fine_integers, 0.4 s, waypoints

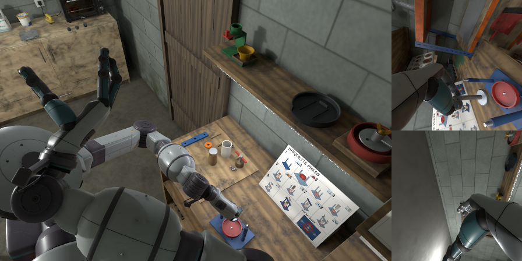R 231 -14 1047, 2 80 60, 100 2 -5, 119, tips 21 -14 152, 30 130 154, 6 130 155. L 651 -114 242, 66 13 -74, -21 98 -1, 0, tips 22 -42 153, 25 -71 155, 9 -55 79. Base. Camera 248 -516 1331, 31 61 -73, 89 -46 -1
23124,-1386,104703,-7484,-6890,-14061,11900,2130,-1360,15190,2993,12958,15360,575,13025,15451,65096,-11406,24201,-2557,23964,882,49,2229,-4219,15264,2477,-7080,15469,883,-5538,7852,0,0,0

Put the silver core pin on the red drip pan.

23049,-1343,104741,-7477,-6895,-14062,11900,2124,-1353,15192,2996,12954,15362,572,13022,15453,65033,-11261,15369,-2553,23927,827,0,2405,-5489,14873,2614,-5885,15095,880,-5487,7912,5,16,-1
